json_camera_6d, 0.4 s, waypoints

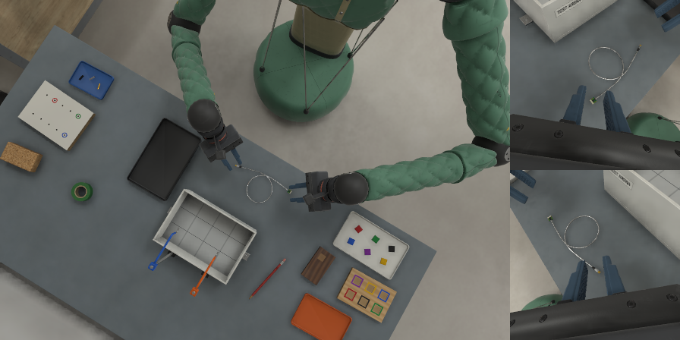R -66 -21 1088, 33 59 74, -85 53 -5, 24. L 121 71 1082, -62 11 78, -8 -99 8, 28. Camera 1174, 1 -8 -100
{"right": {"position": [-0.066, -0.021, 1.088], "rotation": [0.423, 0.610, -0.670, -0.845, 0.532, -0.048], "gripper": 0.024}, "left": {"position": [0.121, 0.071, 1.082], "rotation": [-0.779, 0.009, -0.627, -0.077, -0.994, 0.081], "gripper": 0.028}}

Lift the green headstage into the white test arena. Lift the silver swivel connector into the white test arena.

{"right": {"position": [-0.056, -0.014, 1.163], "rotation": [0.435, 0.603, -0.669, -0.840, 0.540, -0.059], "gripper": 0.024}, "left": {"position": [0.115, 0.071, 1.157], "rotation": [-0.775, 0.041, -0.631, -0.120, -0.989, 0.083], "gripper": 0.026}}
